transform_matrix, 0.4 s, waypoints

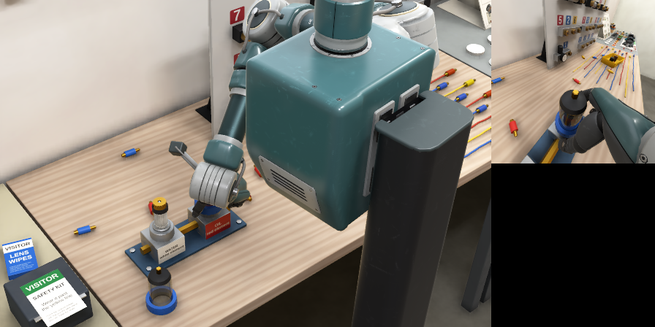R 402 -77 79, 44 5 -90, 11 -99 0, 71, tips 15 4 125, 24 90 126, 7 90 126, -10 40 66, -21 39 59. Base. Camera -480 708 1136, 55 -55 -63, -71 -71 1
matrix: 0.889 0.114 0.443 0.402 0.103 -0.994 0.049 -0.077 0.446 0.002 -0.895 0.079; gripper: 0.071; thumb: 0.015 0.004 0.125; index: 0.024 0.090 0.126; middle: 0.007 0.090 0.126; ring: -0.010 0.040 0.066; little: -0.021 0.039 0.059
base: 0.000 0.000 0.000

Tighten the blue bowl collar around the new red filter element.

matrix: 0.882 0.169 0.440 0.402 0.152 -0.986 0.074 -0.077 0.446 0.002 -0.895 0.079; gripper: 0.072; little: -0.022 0.039 0.060
